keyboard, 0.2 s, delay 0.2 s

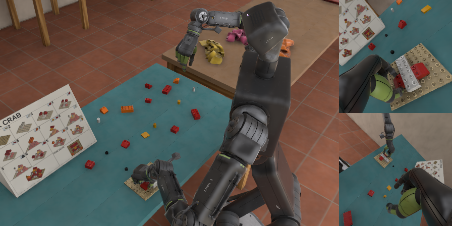R 111 827 1283, -1 100 1, -51 0 -86, 25, tips 15 19 124, 15 75 125, 7 44 74, -10 40 66, -21 39 59. L -59 1136 868, 1 100 3, 75 1 -66, 15, tips 16 -27 124, 15 -67 125, 6 -45 63, -10 -43 56, -22 -42 51. Base. Camera 1164, 2 65 76, 100 -4 0

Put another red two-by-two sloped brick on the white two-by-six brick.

L> x15
